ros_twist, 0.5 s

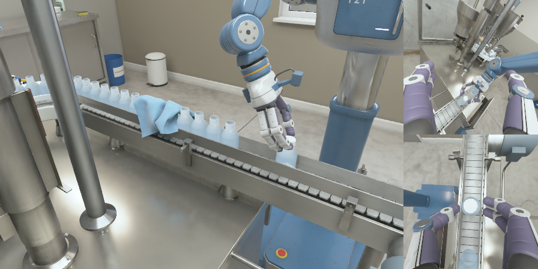R 544 -56 513, -6 49 -87, 99 10 -1, 41, tips 0 -28 145, 12 30 146, -12 30 146. L 564 81 785, 57 -77 -29, -65 -64 41, 126, tips 0 75 145, 12 -74 147, -12 -74 147. Camera 1087 101 849, -70 -49 -52, -56 83 -2

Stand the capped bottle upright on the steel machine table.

right_twist: {linear: {x: -0.002, y: 0.003, z: -0.008}, angular: {x: 0.01, y: -0.01, z: 0.00}}
right_gripper: {position: 0.036}
right_thumb: {thumb_x: 0.000, thumb_y: 0.001, thumb_z: 0.002}
right_index: {index_x: 0.000, index_y: -0.007, index_z: 0.002}
right_middle: {middle_x: 0.000, middle_y: -0.006, middle_z: 0.002}
left_twist: {linear: {x: 0.000, y: 0.000, z: 0.000}, angular: {x: 0.00, y: 0.00, z: 0.00}}
left_gripper: {position: 0.126}
left_thumb: {thumb_x: 0.000, thumb_y: 0.000, thumb_z: 0.000}
left_index: {index_x: 0.000, index_y: 0.000, index_z: 0.000}
left_middle: {middle_x: 0.000, middle_y: 0.000, middle_z: 0.000}
